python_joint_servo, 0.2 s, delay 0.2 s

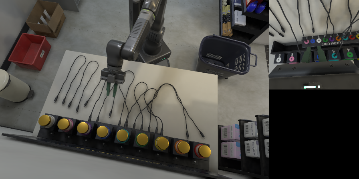R joints 52 16 82 12 37 -18, 387 -475 141, 54 -47 -70, 66 75 0, 21. Torso joints 255. Base. Camera 662 -495 882, -30 17 -94, 47 88 1
arm.servo_j([0.907, 0.281, 1.432, 0.217, 0.654, -0.311])
arm.gripper.move(0.021)
torso.move(0.255)
base.move(0.000, 0.000, 0.000)

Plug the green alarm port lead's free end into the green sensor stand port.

arm.servo_j([0.902, 0.321, 1.434, 0.224, 0.613, -0.319])
